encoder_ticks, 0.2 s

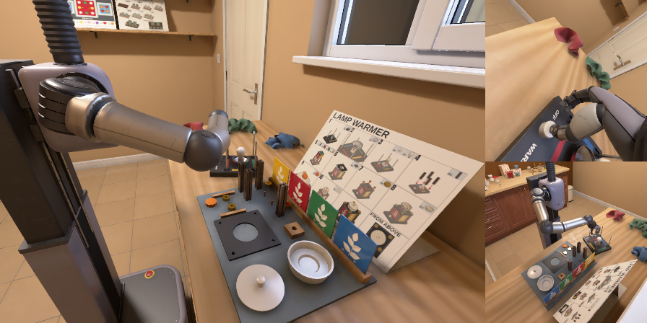R joints 70 29 94 102 -108 -52 -1, 438 94 54, 0 -2 -100, 28 96 -2, 33, tips 12 16 104, 20 62 105, 5 61 105, -9 34 55. Torso joints 824. Base. Camera 232 -715 458, 33 82 -47, 93 -36 2
2843,2376,3118,3208,824,1455,2032,33,12,16,104,20,62,105,5,61,105,-9,34,55,824,0,0,2048

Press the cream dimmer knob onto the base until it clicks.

2878,2394,3148,3243,859,1423,2043,16,14,29,102,19,55,104,5,55,103,-9,34,52,823,0,0,2048
